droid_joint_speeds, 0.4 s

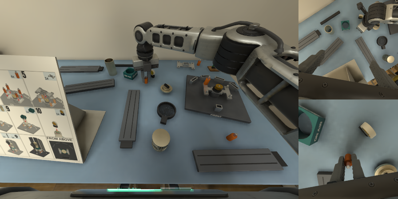R joints 93 0 -97 55 96 -86 40, 532 18 33, 0 0 -100, 25 -97 0, 17. L joints 135 38 -98 75 121 -102 -3, 464 197 361, 18 -18 -97, -71 -70 0, 110. Torso joints 295. Base. Head 0 50. Camera 117 0 364, 64 0 -77, 0 -100 0

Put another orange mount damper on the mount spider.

[0.21, 0.53, 0.05, 0.70, 0.09, -0.11, 0.17, 0.89, 0.00, 0.00, 0.00, 0.01, 0.00, 0.00, 0.00, 0.00, 0.002, 0.000, 0.000, 0.000, 0.00, 0.00]
